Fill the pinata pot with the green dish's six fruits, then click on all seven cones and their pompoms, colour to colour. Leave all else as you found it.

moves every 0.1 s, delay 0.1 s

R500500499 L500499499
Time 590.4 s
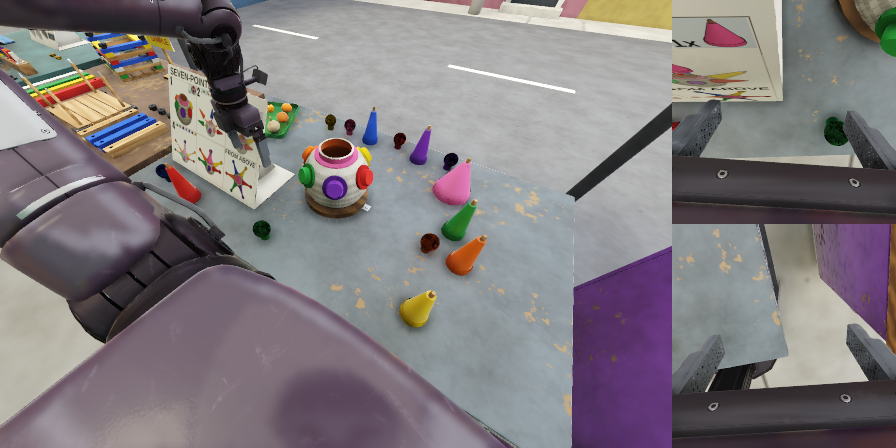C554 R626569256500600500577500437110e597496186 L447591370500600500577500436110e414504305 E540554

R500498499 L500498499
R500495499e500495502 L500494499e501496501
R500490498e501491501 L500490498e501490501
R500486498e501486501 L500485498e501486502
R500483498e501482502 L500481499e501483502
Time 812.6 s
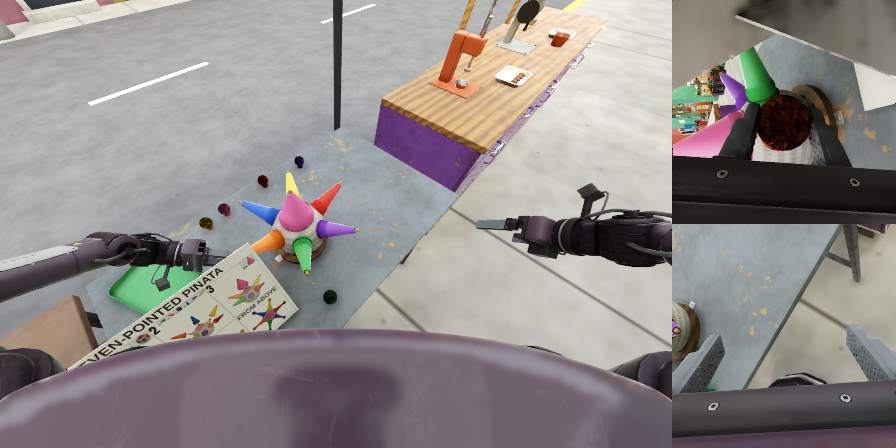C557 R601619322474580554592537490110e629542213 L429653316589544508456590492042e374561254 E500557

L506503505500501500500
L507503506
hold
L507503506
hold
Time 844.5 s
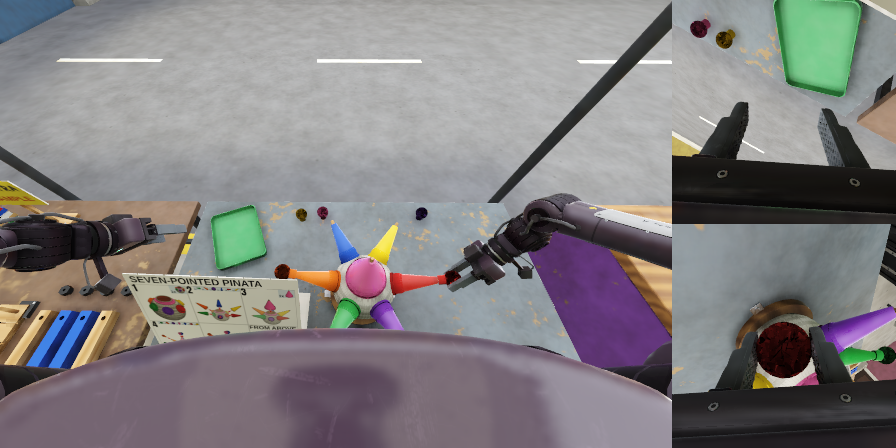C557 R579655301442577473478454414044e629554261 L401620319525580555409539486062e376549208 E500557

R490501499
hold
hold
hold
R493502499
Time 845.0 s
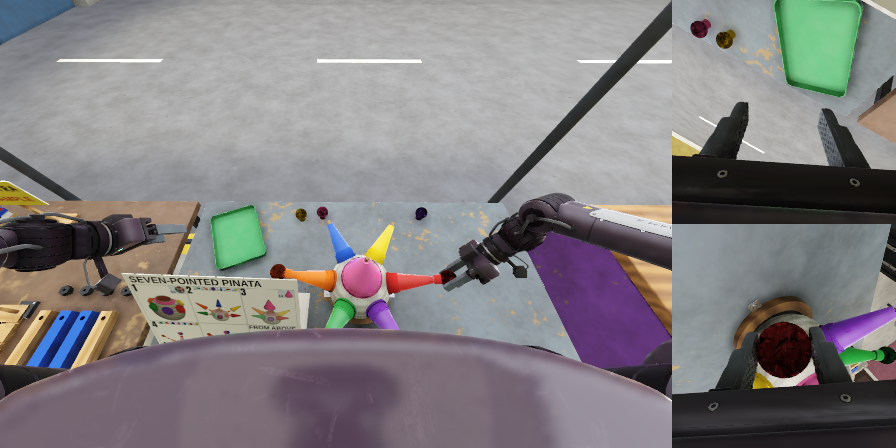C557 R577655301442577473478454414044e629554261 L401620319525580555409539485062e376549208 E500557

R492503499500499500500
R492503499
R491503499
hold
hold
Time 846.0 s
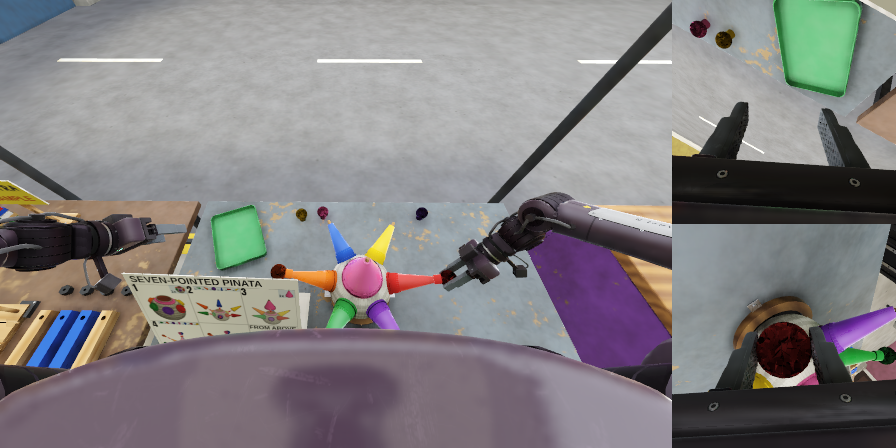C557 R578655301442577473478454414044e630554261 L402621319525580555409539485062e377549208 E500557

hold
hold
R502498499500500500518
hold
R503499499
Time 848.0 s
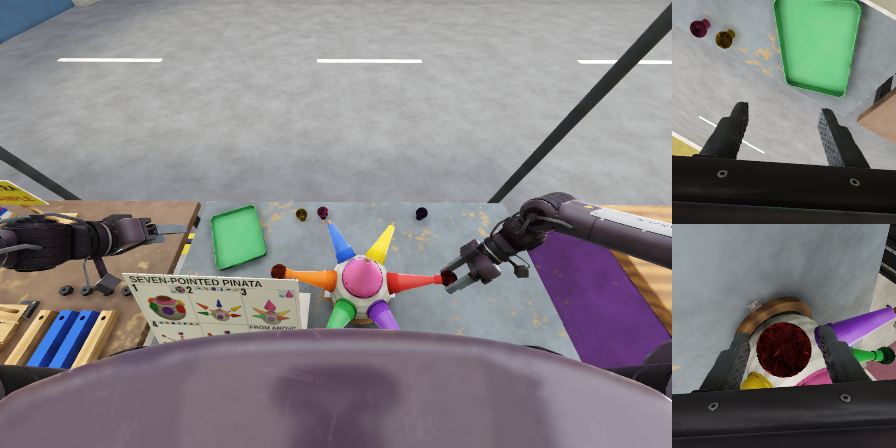C557 R579654301442577473478453414062e630553260 L402621319525580555409539485062e377549208 E500557

R521477516495513495500
R513492518491523491500
R507501519489528490500
R505505520489529491508
R504506521490529492500
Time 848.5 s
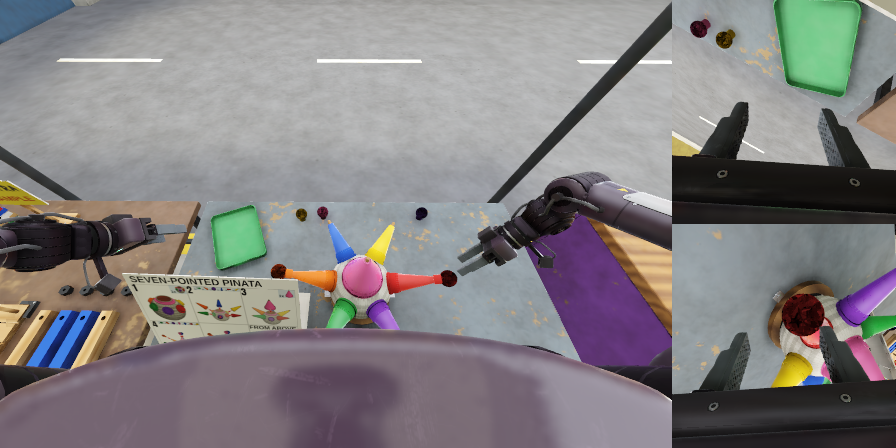C557 R587647311444581482444448435062e631552258 L402621319525580555409539485062e376549208 E500557

R504507520490529493500
R504508520491530494500
R504508520491530495500
R504508519491531496500
R502508520492531497500
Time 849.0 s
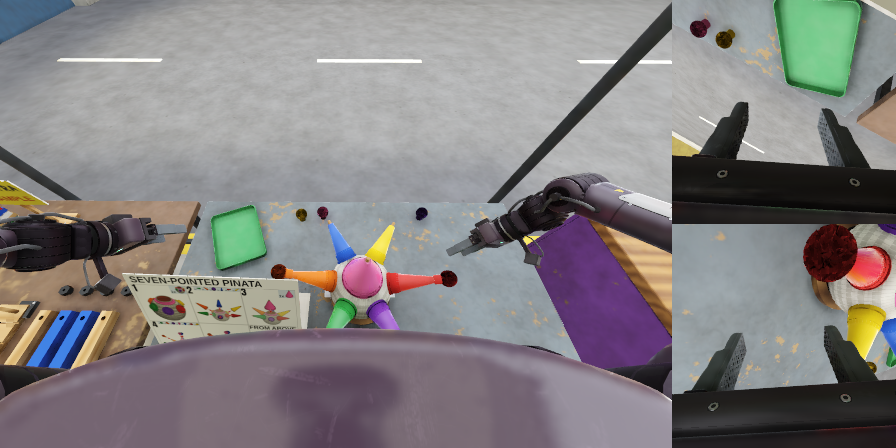C557 R590651323448585497415448487070e630554259 L402621319525580555409539485062e376549208 E500557

R502508520492531498500e499499505
R503508520492531499500e498500505
R503508520493531500500
R502510518493531501500
R502509519493531502500
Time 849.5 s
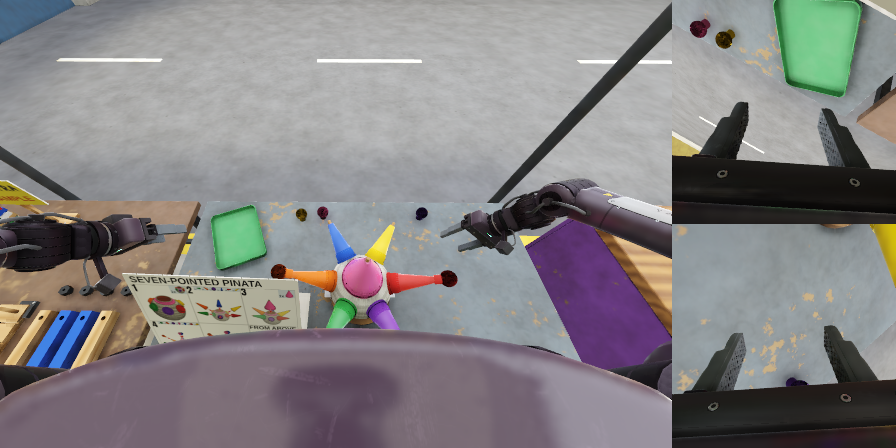C557 R591656335453587513424452545070e630555261 L402621319525580555409539485062e377549207 E500557

R503509519494531503500
R502509519494531504500
R502509519494531506500
R502509519495531507500
R502509519495530507500
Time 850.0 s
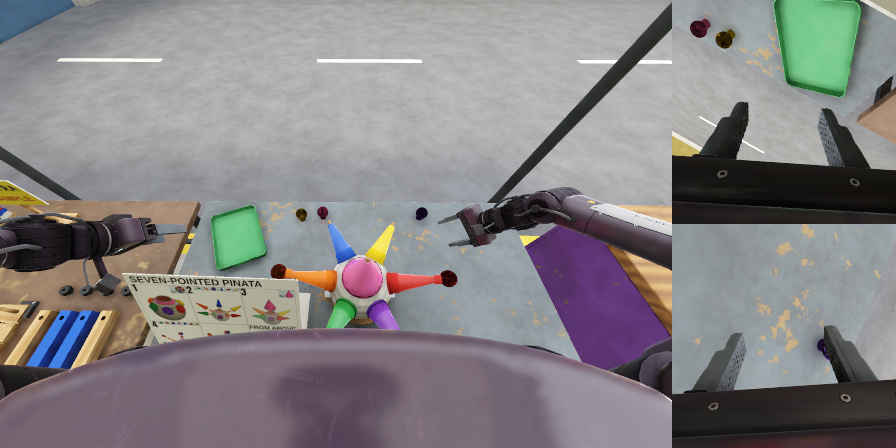C557 R592662346458586529468456584070e628560263 L402620319525580555409539485062e377549207 E500557

R502509519495530508500
R501509519496530510500
R502509519497530511500
R501509518497530512500
R501509518497529513500e494510508
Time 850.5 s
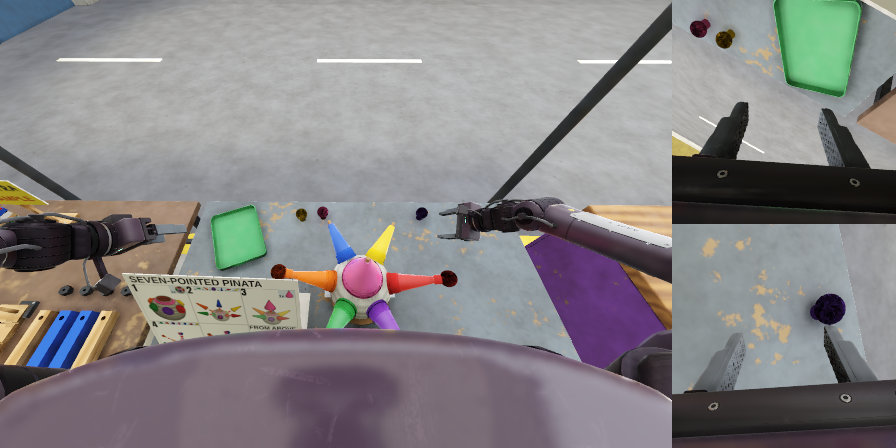C557 R593667357464582544527464589070e626566265 L402621319525580555409539485062e377549207 E500557

R501509518497528513500
R501508519497528514500
R500510518498528515500
R500509517499526516500
R500509514499523515500
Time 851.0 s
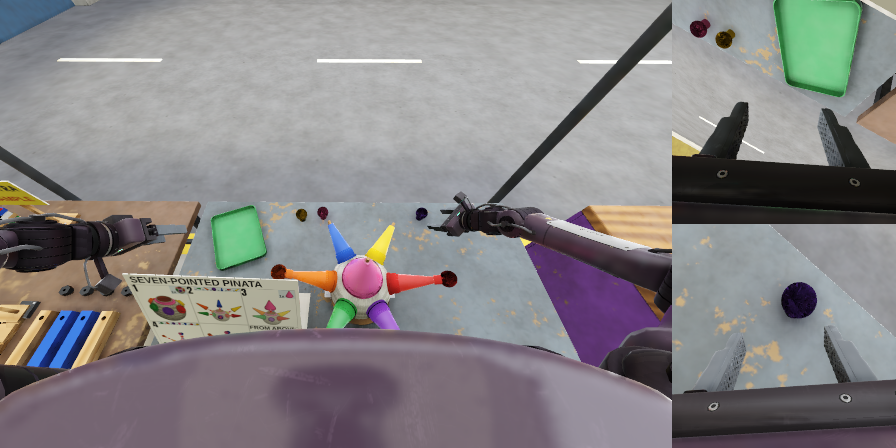C557 R593672367469576557573481565070e623572268 L402621319525580555409539485062e377549207 E500557

R499507512499519513500
R499506509500515510500
R500503504500508506500
R499500500
hold
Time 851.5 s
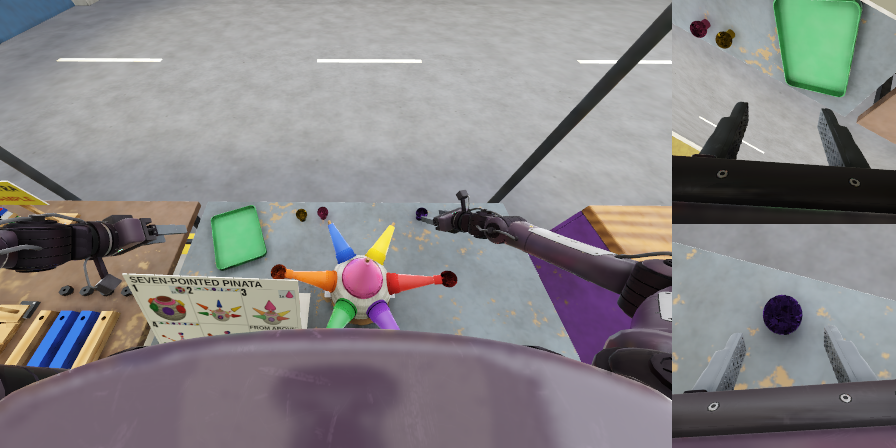C557 R593676373472571565592501539070e620579269 L402621319525580555409539485062e377549207 E500557

hold
R496508508501501499500
R492517517
R490519518
R493516516
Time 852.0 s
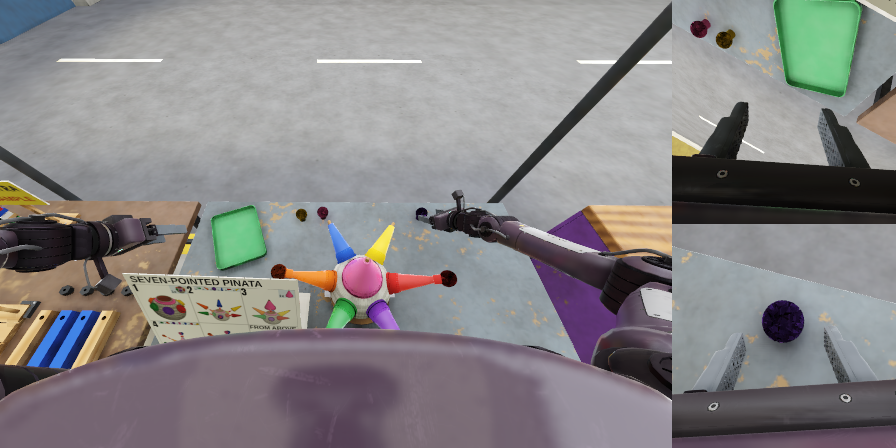C557 R590681378473571566593500538070e613584275 L402621319525580555409539485062e376549208 E500557

R494513512
R496510509
R497508506
R498506505500500500494
hold
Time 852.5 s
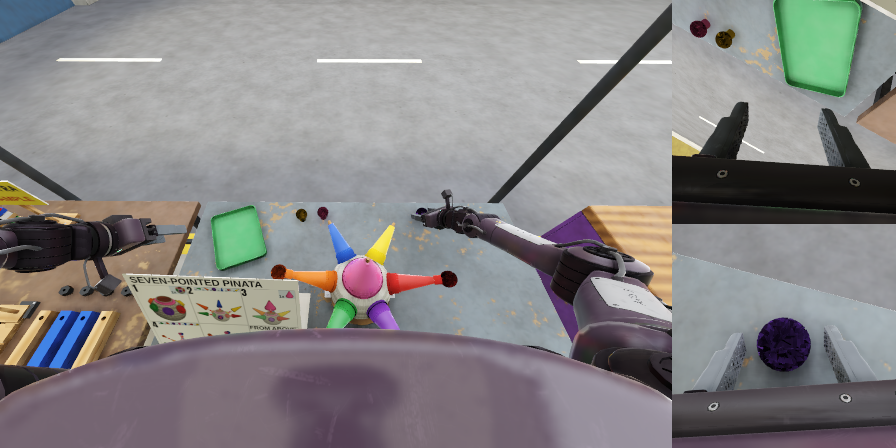C557 R588688384473571566592500538070e605590280 L402621319525580555409539485062e377549207 E500557

hold
hold
R500499499500500500494
hold
R500499499500500500494
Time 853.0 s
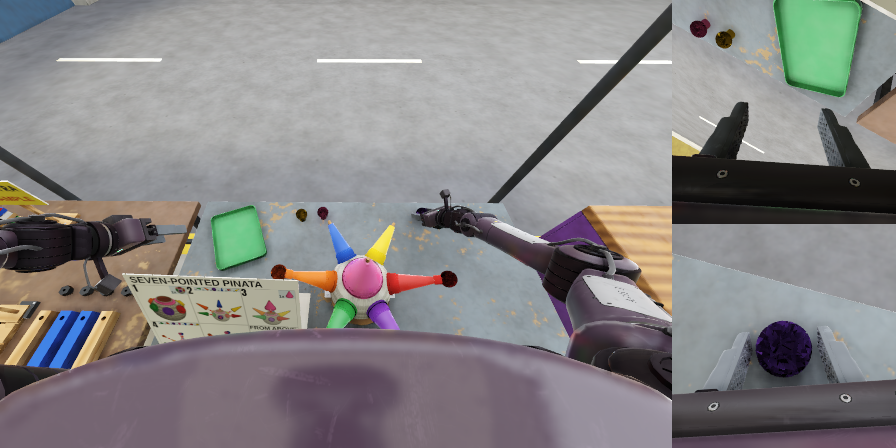C557 R588689385473571565592500538058e605590281 L402621319525580555409539485062e377549207 E500557

hold
R500499499500500500494
hold
R500499499500500500494
hold
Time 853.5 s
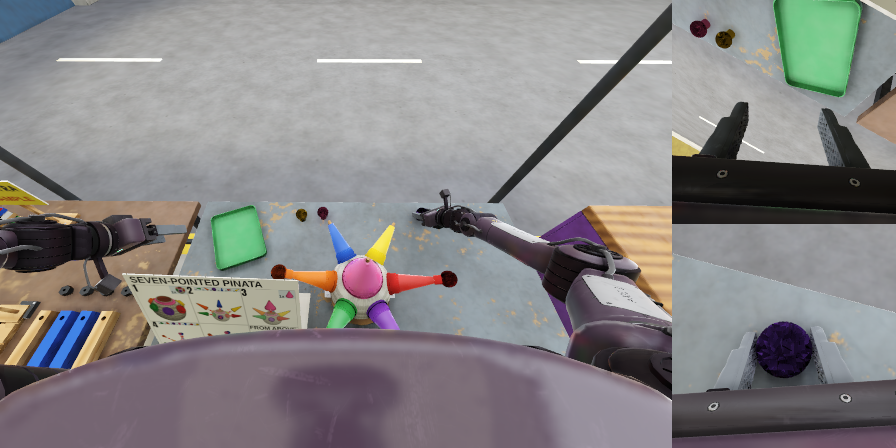C557 R587689385473571565592500538044e605590281 L402621319525580555409539485062e377549207 E500557

R501500499500500500494
hold
R501500499500500500494
hold
hold
R500477497501497498500e517483497
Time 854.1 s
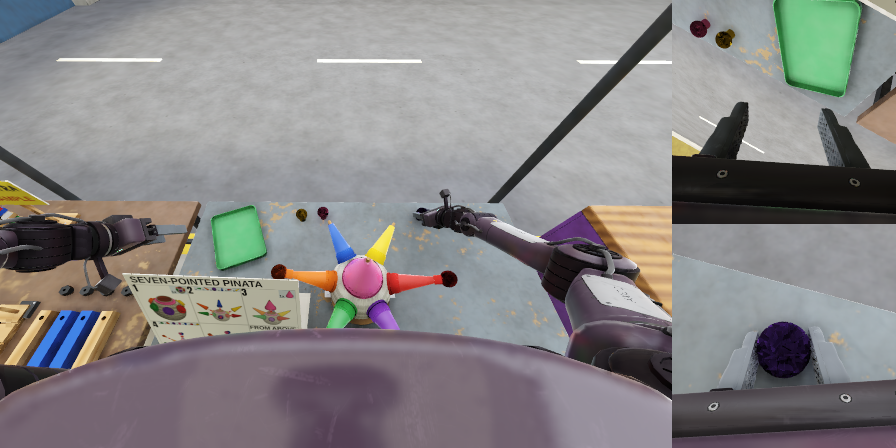C557 R588689385473571565592500538043e605590281 L402621319525580555409539485062e377549207 E500557

R499454493501492497500
R496446481502486495500
R491449467503480493500
R488455456505477492500
R486462450505476492500
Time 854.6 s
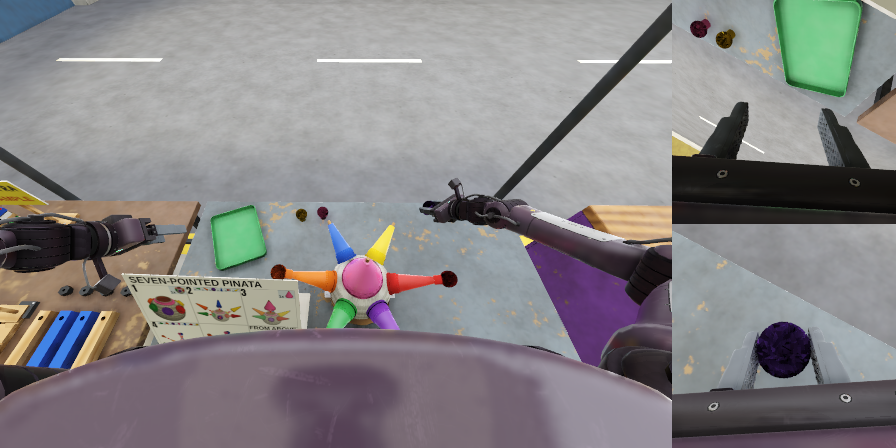C557 R584663372464571560577487562043e623570268 L402621319525580555409539486062e377549207 E500557

R485469446506476493500
R485472444507476494500
R484476442508476494500
R484478441509476494500
R483480439509477495500
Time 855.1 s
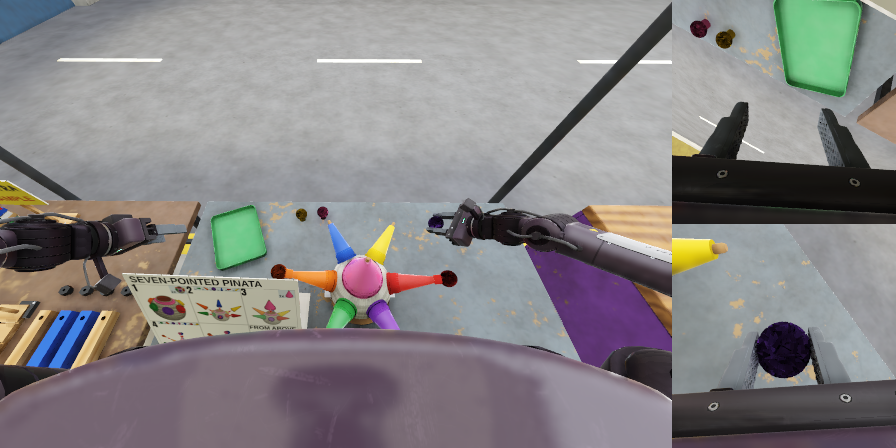C557 R576649341449570551541468585043e633556247 L402621319525580555409539485062e377549208 E500557

R483482439510477496500
R483484439511477497500
R483485439512477497500e498479466
R483488438513478498500e496479466
R483489439514479498500e494477470
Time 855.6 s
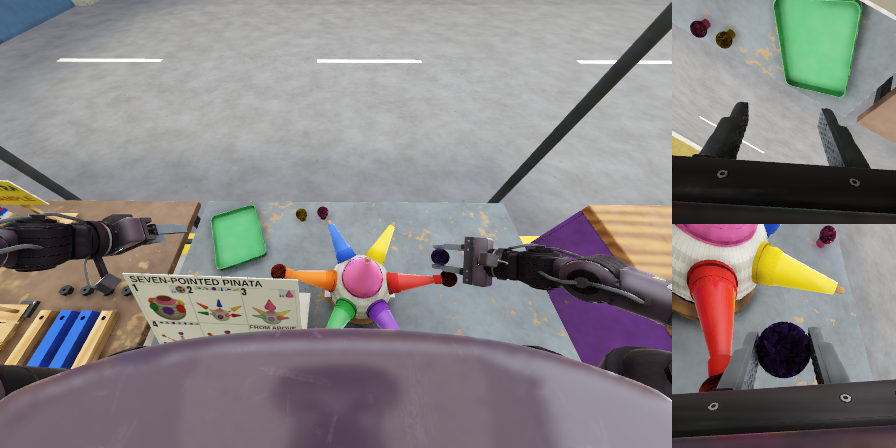C557 R567641308435564540501448585043e633544227 L402621319525580555409539485062e376549208 E500557

R483491438514479499500e493476475
R483493438514479499500e492478479
R483496439515480500500
R482498439516481501500
R482502439517482501500
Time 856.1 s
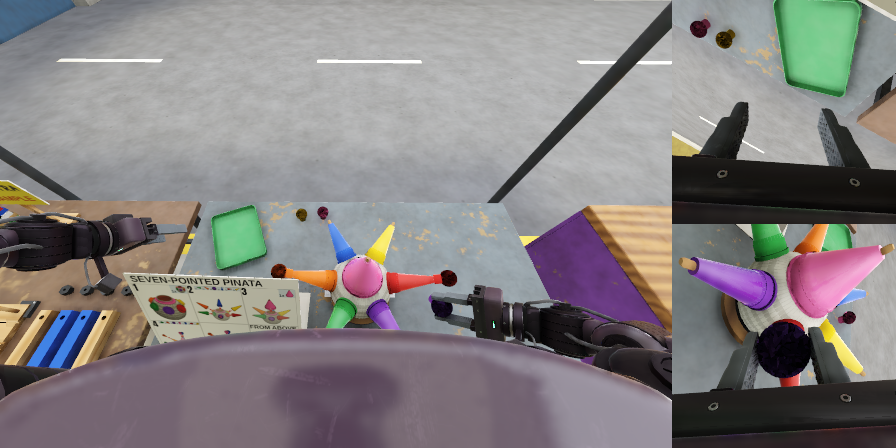C557 R558638275422555530471427561043e629532218 L402621320525580555409539485062e376549209 E500557

R483506441518482501500
R483513446517483501500e506510514
R485520453516485502500e509525519
R489525469514488502500
R493526485511491501500
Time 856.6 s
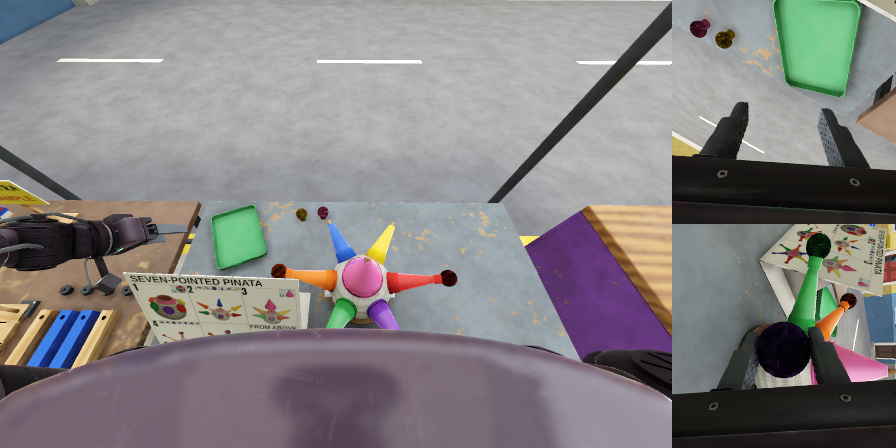C557 R550646249413545522461412526043e632539227 L402621320525580555409539485062e376549209 E500557

R496517495506494500500
hold
R500501499
hold
R500500499
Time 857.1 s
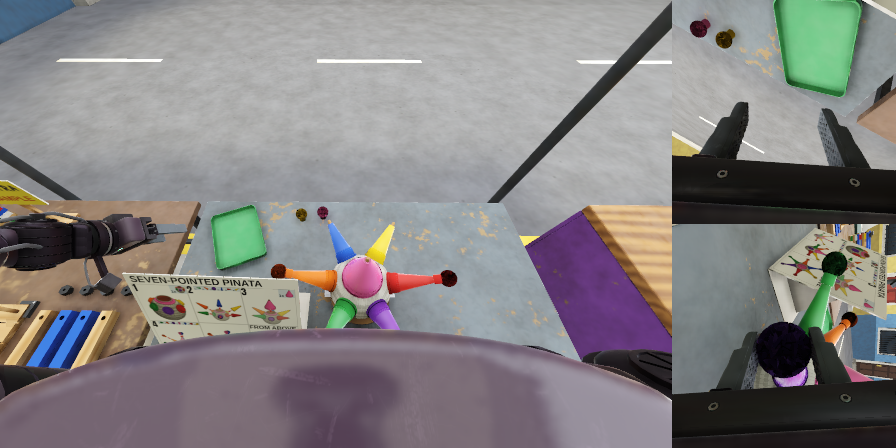C557 R548651247412544519460410519043e633545231 L402621319525580555409539485062e377549208 E500557

R498501504
R496503508
R495504508
R495504508500501500500
R496504508
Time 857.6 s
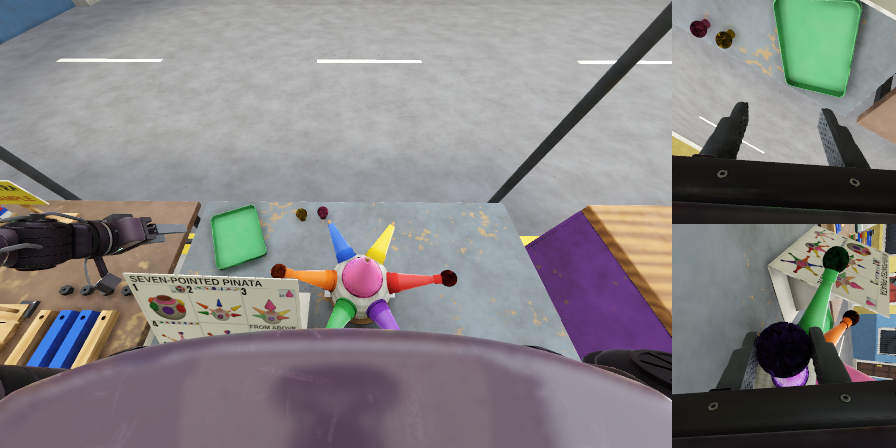C557 R546653251412544520460411519043e633548233 L402621319525580555409539485062e376549208 E500557

R496503507
R497503505
R498502504
hold
hold
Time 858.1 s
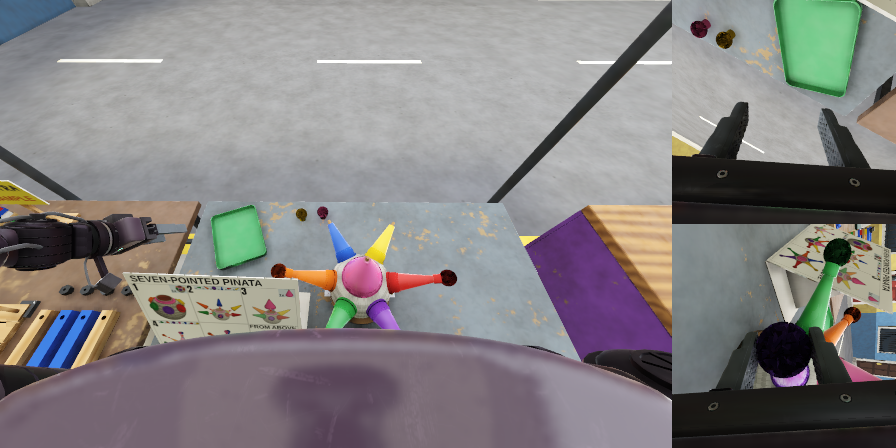C557 R545654254412543520460410519043e633550235 L402620320525580555409539486062e376549209 E500557

hold
R497502505
R495503506
R496504507
R496504507
hold
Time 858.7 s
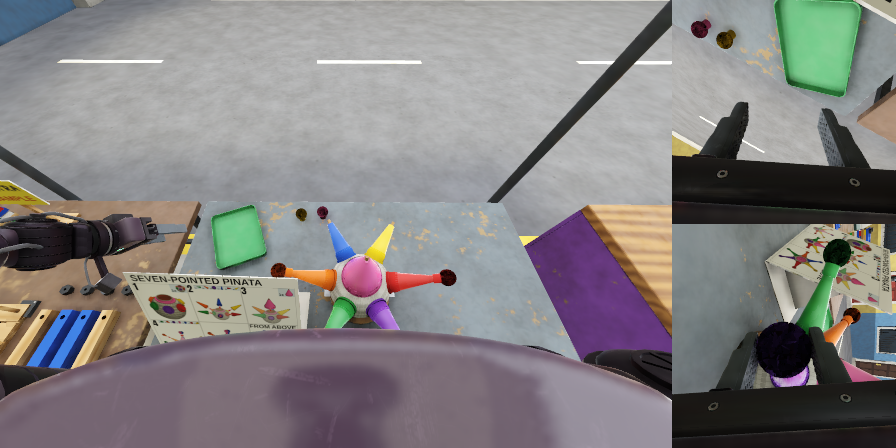C557 R544654254412543520461410519043e633551236 L401620320525580555409539486062e376549210 E500557

hold
R498502504
R499501501
R501499498
R502498496
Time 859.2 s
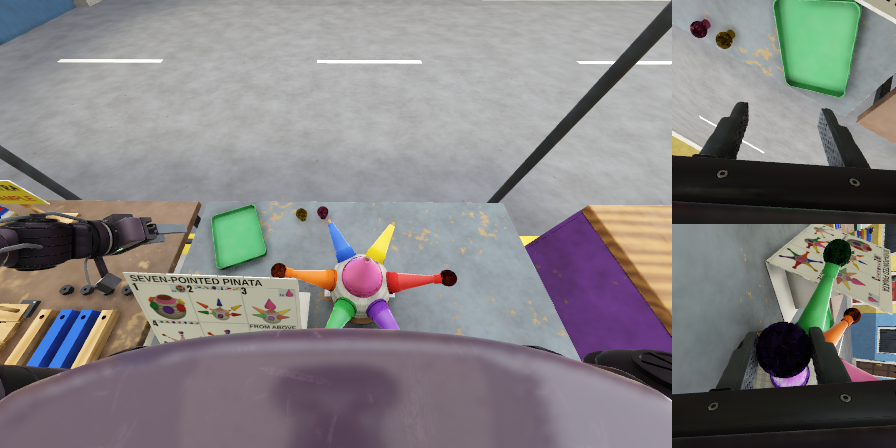C557 R545654253412543520460410519043e634550234 L402621320525580555409539485062e376549209 E500557

R502498495
hold
hold
hold
hold
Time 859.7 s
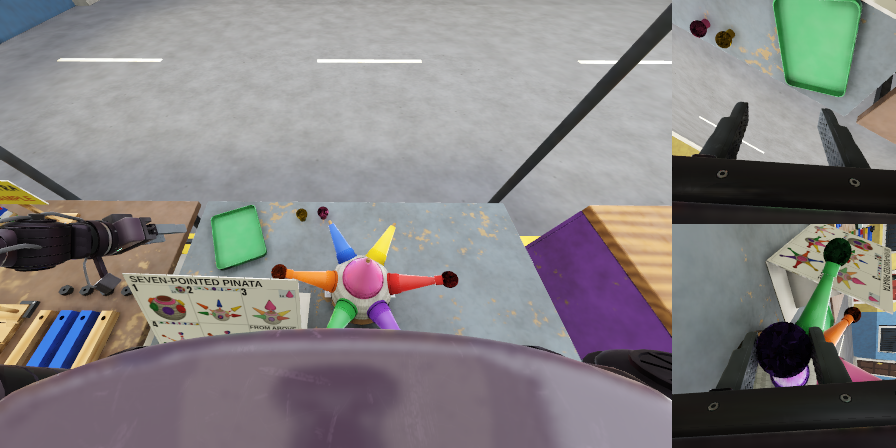C557 R545653253412544520460410520043e634549234 L402620319525580555409539485062e377549208 E500557

hold
R501499497501500500519
hold
hold
hold
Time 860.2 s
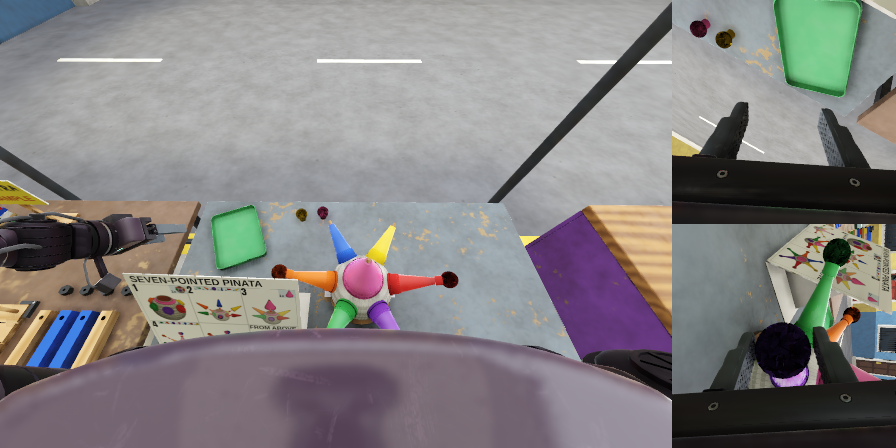C557 R545653252412543521460410519063e634549234 L402621319525580555409539485062e376549208 E500557

hold
hold
hold
hold
R520490495 L499477492493497495500
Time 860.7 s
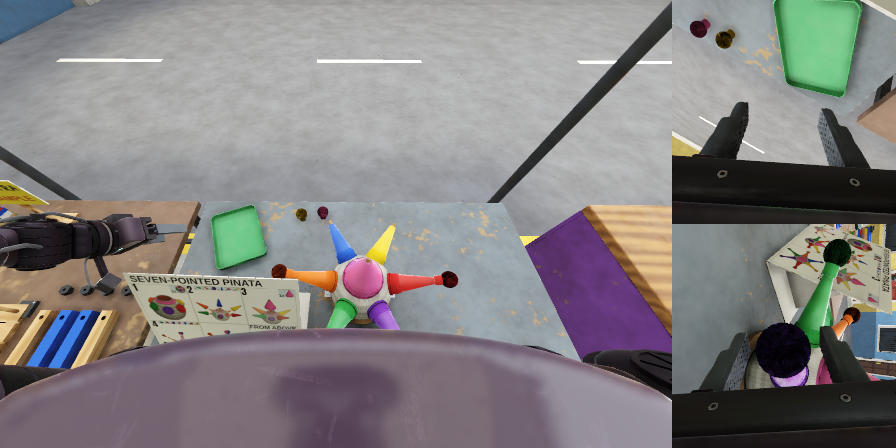C557 R545653252412543521460410519062e634549234 L402621319525580555409539485062e376549208 E500557

R540480494501500498500 L496460482486494489508
R546477509504501492500 L490474463483492488500
R542478529507502487500 L485499449483492488500e508499480
R537479542509503484500 L483520447487492490500e514499474
R533480547509503483500 L483534451490491492500e515497473
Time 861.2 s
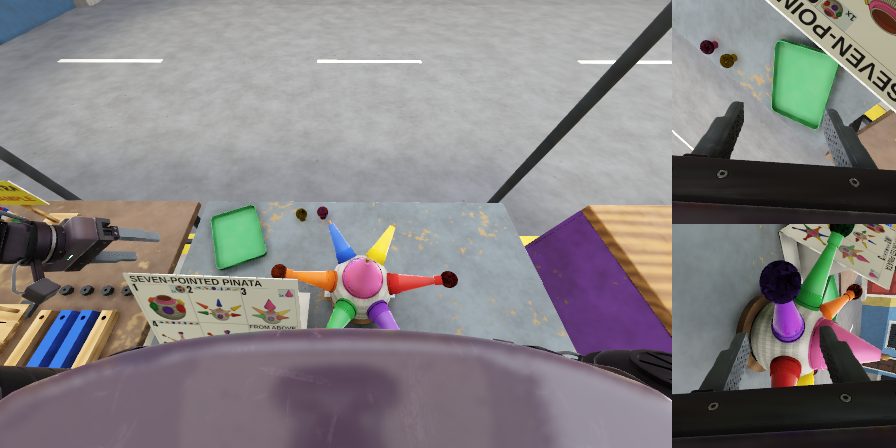C557 R567642263422556528445417512062e627527219 L396614300536586537422549462070e380548201 E500557

R533481549508502483500 L484542453490491494500
R533481550508502483500 L486544455488491495500
R532481550509502483500 L487546457485491496500
R532482551509502482500 L488547457483491496500e496499508
R531482551508502482500 L489548458480490495500
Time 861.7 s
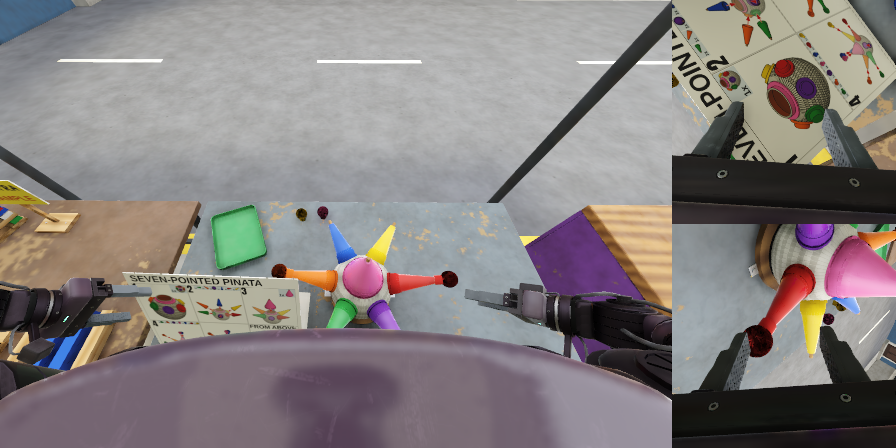C557 R583632288442572539423436504062e623521214 L389637278539589524434545440070e383545196 E500557

R531481551508502483500 L490548458478490494500
R529481549508502484500e506509504 L491548458475490492500
R526483545507502484500 L493547459473490490500
R522486538506502487500 L496543463473491489500
R517490528505501490500 L498538468475493489500
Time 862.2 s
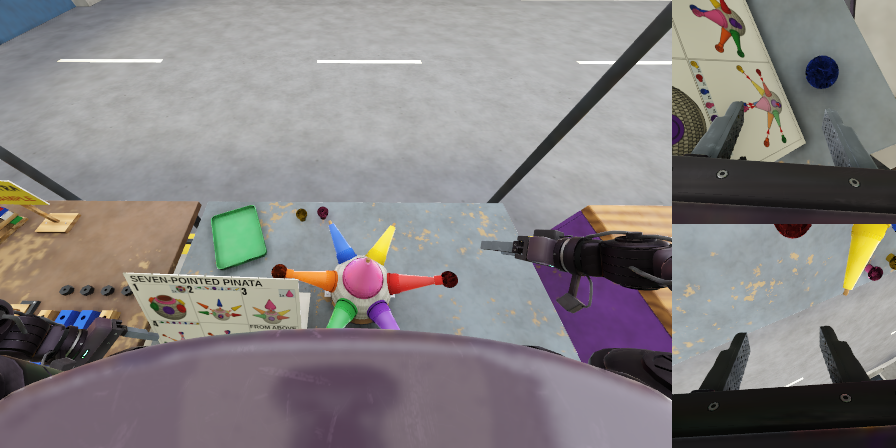C557 R600622316470579553406465499062e626525216 L384666253555583488456516412070e373549221 E500557

R510494515503501494500 L500530475480495490500
L503522481485497492500
L504511489492499496500
L503503495
hold
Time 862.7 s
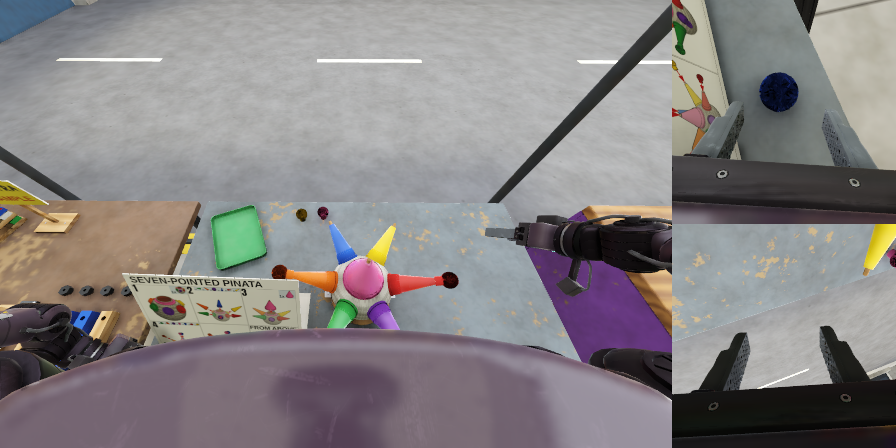C557 R602621320474580555405470499062e627525217 L385676244565571473462500408070e372556243 E500557

hold
hold
hold
L500499501
R501500499
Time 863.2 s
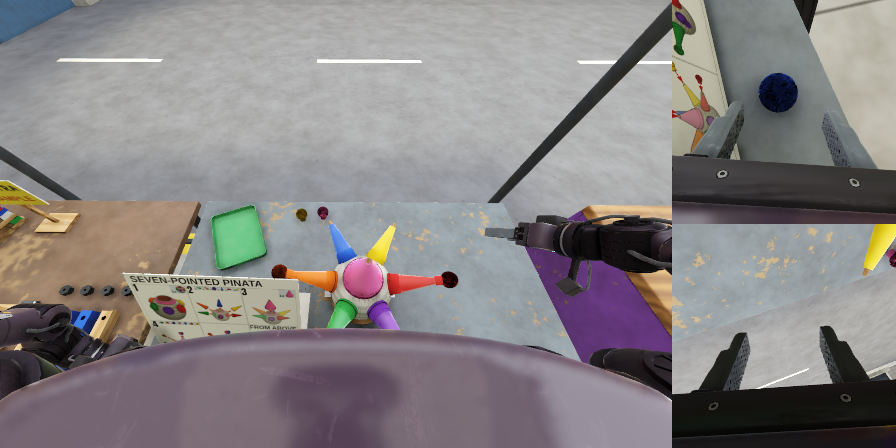C557 R602621320474580555405470499062e627526217 L385676244565571473461500408070e371556243 E500557

R501500499
L500500499
hold
hold
L510509498500499500500
L519518497
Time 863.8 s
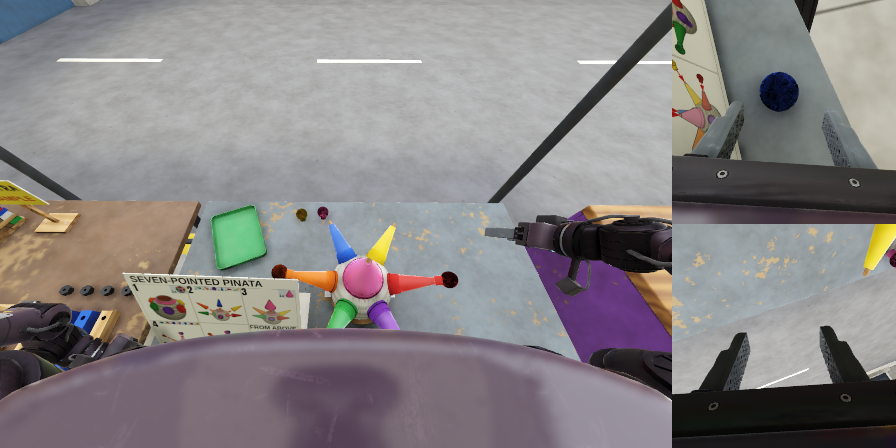C557 R602621320474580555405470499062e627526217 L386678245565571473462500408070e372557244 E500557

L520519494e502509504
L516516494e501510503
L513514493500500500500e502508502
L511511496e501509502
L508508496e501506500
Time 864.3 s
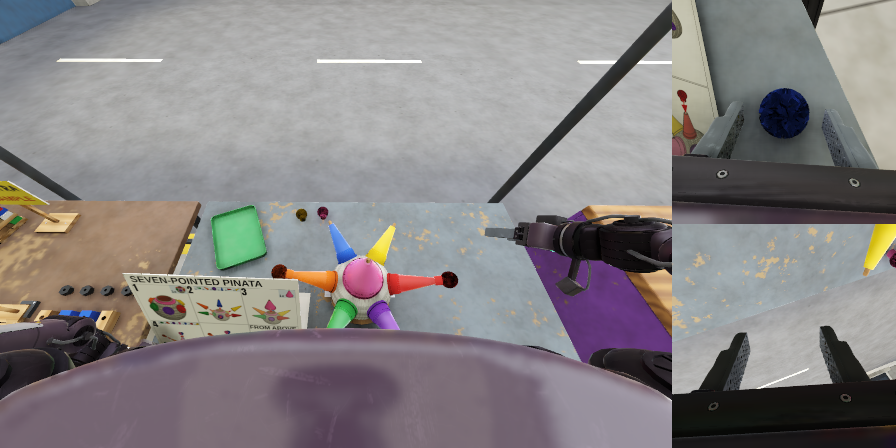C557 R602621320474580555405470499062e627526217 L395687242566570473462500407070e372562246 E500557

L506506497501500500494e501504500
L504503498
hold
L500500499
L500500499500500500494
